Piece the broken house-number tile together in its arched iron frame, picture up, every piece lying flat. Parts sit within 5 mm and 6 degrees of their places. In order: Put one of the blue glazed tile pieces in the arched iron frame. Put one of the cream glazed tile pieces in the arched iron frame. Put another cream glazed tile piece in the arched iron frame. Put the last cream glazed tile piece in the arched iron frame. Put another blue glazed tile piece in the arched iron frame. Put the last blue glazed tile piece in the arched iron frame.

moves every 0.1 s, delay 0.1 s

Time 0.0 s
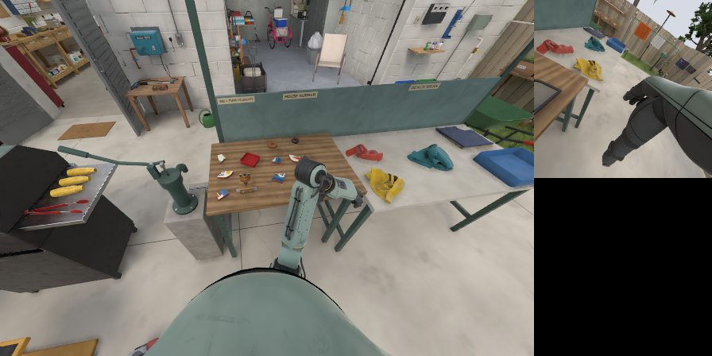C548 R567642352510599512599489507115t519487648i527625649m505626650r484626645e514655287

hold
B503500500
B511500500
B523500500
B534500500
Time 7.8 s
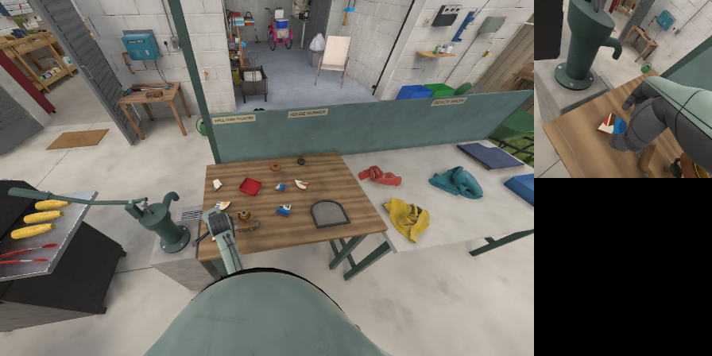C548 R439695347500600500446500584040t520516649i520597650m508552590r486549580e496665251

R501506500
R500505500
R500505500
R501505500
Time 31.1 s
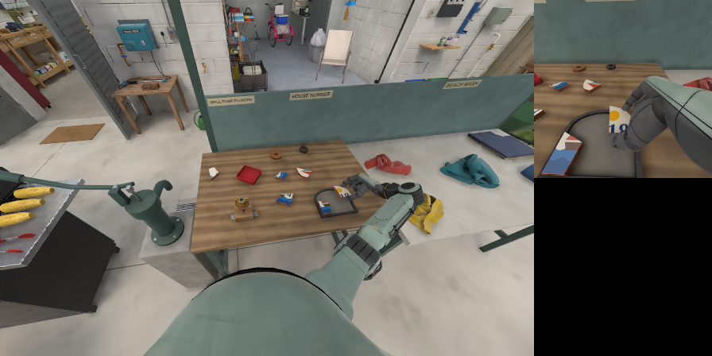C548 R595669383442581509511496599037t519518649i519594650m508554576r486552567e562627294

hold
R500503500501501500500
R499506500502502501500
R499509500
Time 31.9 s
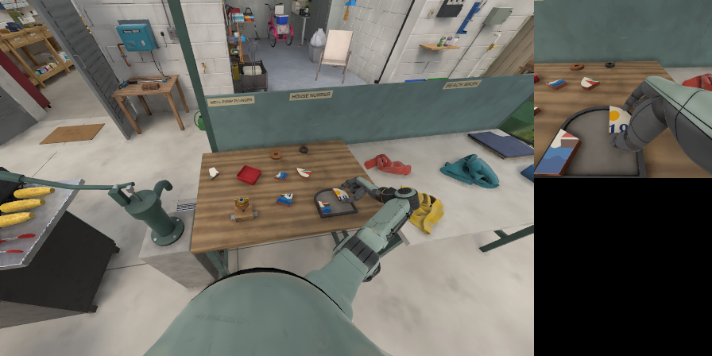C548 R595674383441580512512495599037t519518649i519594650m508554576r486552567e561628293

R502501503
hold
hold
hold
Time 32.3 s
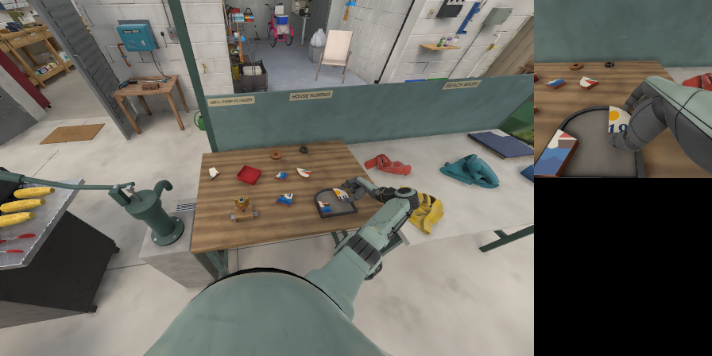C548 R595675384441580511512495599037t521518649i519593650m508554576r486552567e563626294

R500501501t500508499i501492499
Rt499500500i500499500
Rt500499500i500501500
hold
Rt500499500i500502500
hold
Rt500496500i500506500m500500501r500500501
Rt499493500i500507500m500499506r500498505
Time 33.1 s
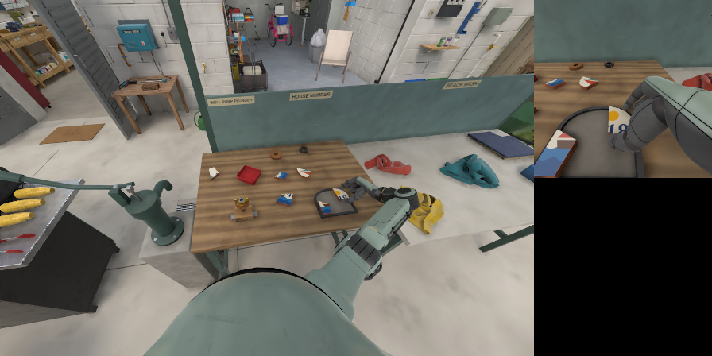C548 R595675384441580512512495599041t521515649i519595650m508554576r486552567e562626294

Rt499495500m500499507r500499506
Rt499498500m500500507r500499506
Rm500500507r500499506
Rm500499506r500498505
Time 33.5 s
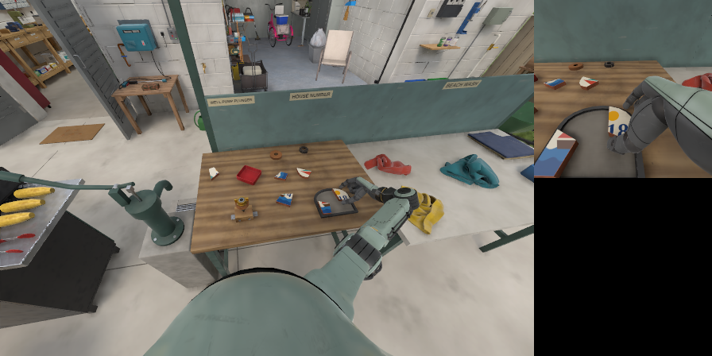C548 R595675384441580512512495599049t520509649i519602650m508553582r486551573e562626294

R500495499m500499505r500498505
R500487499t500501500
R495478504
R488470512499501500500
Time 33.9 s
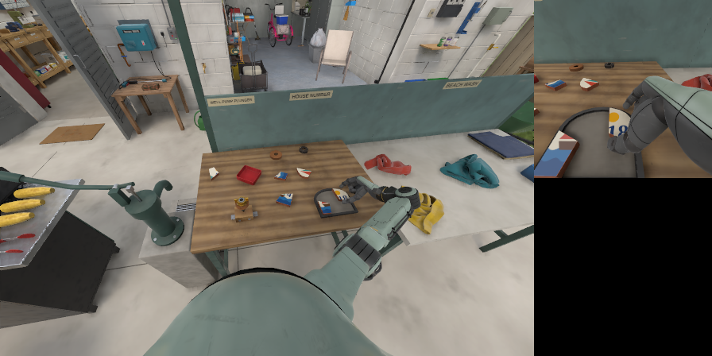C548 R595673384441580512513495599048t520510649i519602650m508552589r487548579e562627293

R478471520
R469478528499501500500
R464486533499502501500
R463492535499502501500
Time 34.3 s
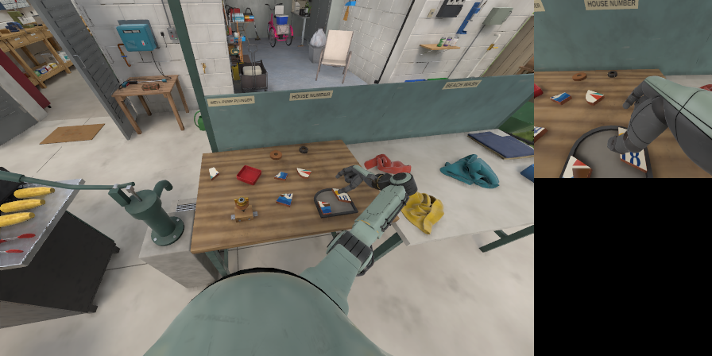C548 R587661392442580512514496599048t520510649i519602650m508553589r487548580e557629297

R463497535499502500500
R463500535499502500500
R463504535
R463509535499502500500
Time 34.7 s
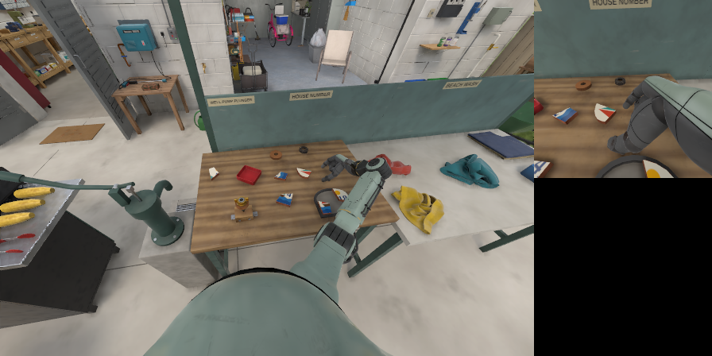C548 R570659408441580511517498599048t520510649i519602650m508553589r487548580e549629305

R467513531
R474517524500502500500
R483518516
R491516508
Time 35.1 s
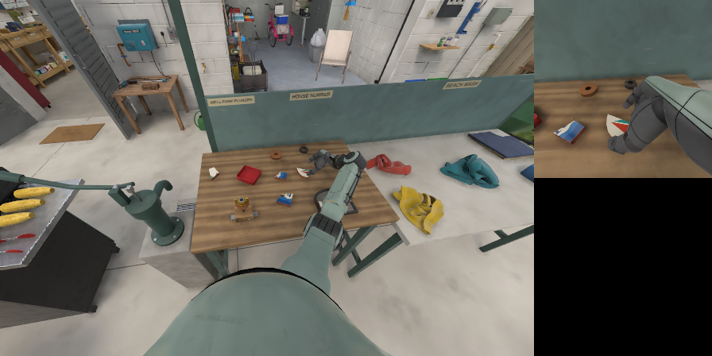C548 R556664421441580511519500598048t520510649i519602650m508553589r487548580e542627311

R497511503
hold
R500501500500500500500
hold
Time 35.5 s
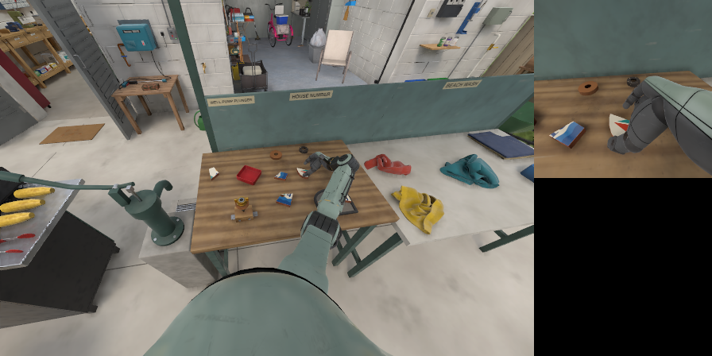C548 R553669424441580512520500598048t520510649i519602650m508553589r487548580e541627312

hold
R500506499
R500512499
R500515499
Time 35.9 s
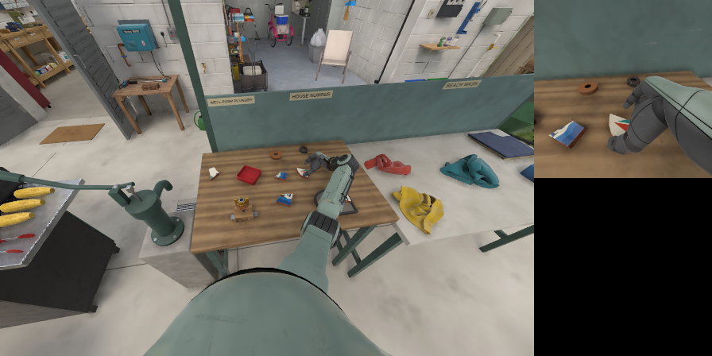C548 R553670424441580512519500598048t520510649i519602650m508553589r487548580e541627313

R501514500
R500511500
R500505500
R500502500
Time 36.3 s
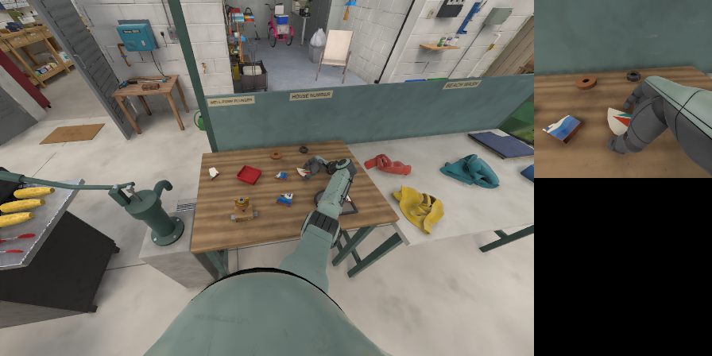C548 R554676423441580512519500598048t520510649i519602650m508553589r487548580e541626313

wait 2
Rt500501500i501499500
Rt500505500i501496500
Ri500496500
Rt500505500i500495500
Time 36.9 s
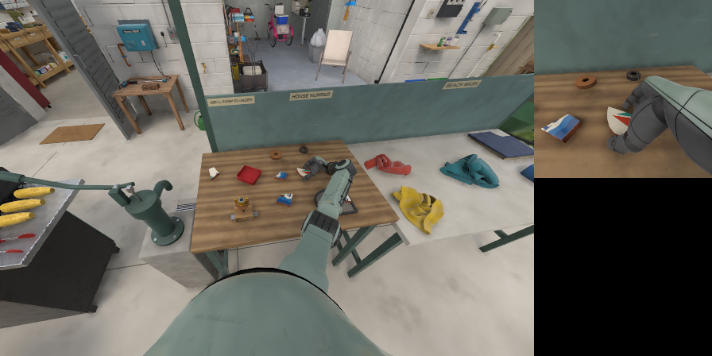C548 R554677423441580512519500598046t520512649i520601650m508553589r487548580e541626313

Rt500504500i500495500
Rt500504500i500495500
Rt500504500i500495500
Rt500504500i500495500
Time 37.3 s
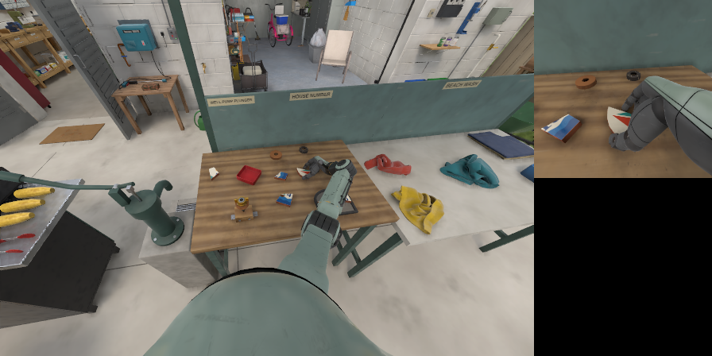C548 R554677423441580512519500598037t520517649i520595650m508553589r487548580e541626313

Rt500504500i500495500
Rt500499500i500499500
Rt500505499i500494499m500500499r500500499
Rt500512498i501488498m500500496r500500496
R500499500t501516498i502485498
R500492500i502486498m500500496r500500496
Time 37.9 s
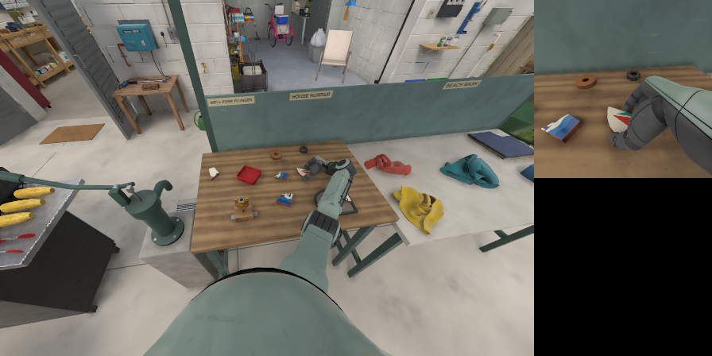C548 R554677423441580512519500598033t519520649i519590650m508553588r487548578e541626313

R500483499500501500500t502516498i502484498m500500496r500500497
R501478495500504500500i502484497m500500496r500500497
R503476490500508500500m500500496r500501497
R505479486499511501500m500500496r500501497
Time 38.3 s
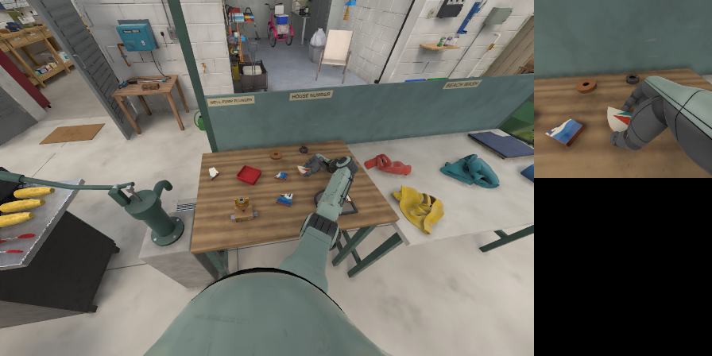C548 R554671423442580513522500597032t519521649i520590650m508553582r487548574e540629311

R507484482499514501500
R507488480499516500500m500500497r500501497
R507491478500517500500
R507493478500517501500m500501498r500501497
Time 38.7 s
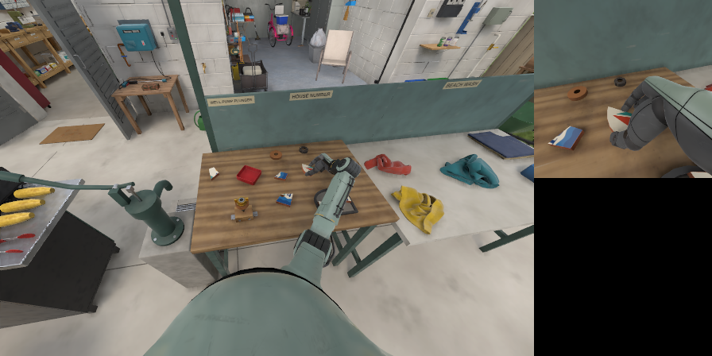C548 R557663416446580525542501591032t519520649i520589650m508553578r487550570e535640301

R507495478499517501500
R507497479499517500500m500501499r500502499
R507498479499517500500
R507499479499517501500
